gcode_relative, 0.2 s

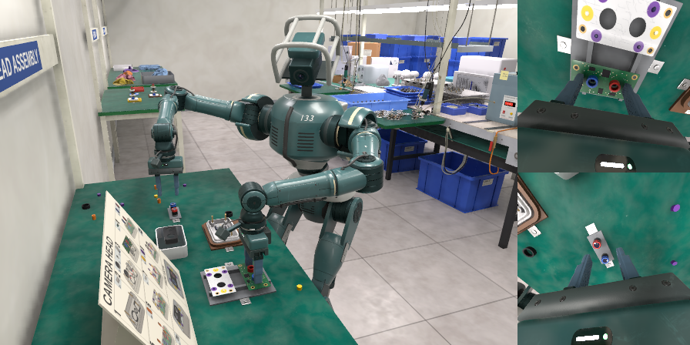R 456 -278 896, 1 0 -100, 70 -71 0, 45. L 563 179 834, 0 1 -100, -57 -82 0, 71. Base. Camera 1231 717 1434, -74 -57 -36, -61 79 0

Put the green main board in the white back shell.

T2 G91 G1 X0.0 Y0.0 Z0.0 A0.0 B0.0 C0.0 S57.0
